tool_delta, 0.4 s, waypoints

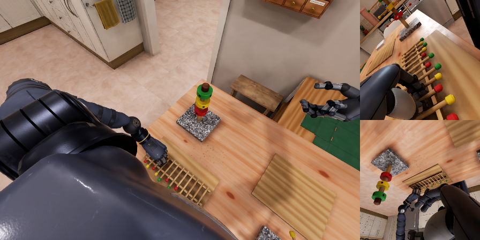R 378 346 289, -93 0 36, -11 95 -29, 42, tips 15 18 125, 24 76 126, 7 75 125, -9 40 66, -21 39 59. L -98 733 212, 15 98 -13, -76 20 61, 4, tips 15 -37 124, 24 -56 126, 6 -56 126, -10 -40 65, -22 -39 58. Base. Head 38 59. Camera 762, 0 86 51, 100 0 0

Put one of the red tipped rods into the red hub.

R500500500t500499499i500501500r500500500l500500500 L500497487500500500496t501488497i499506498m500507497r500500495l501499496 B500500500
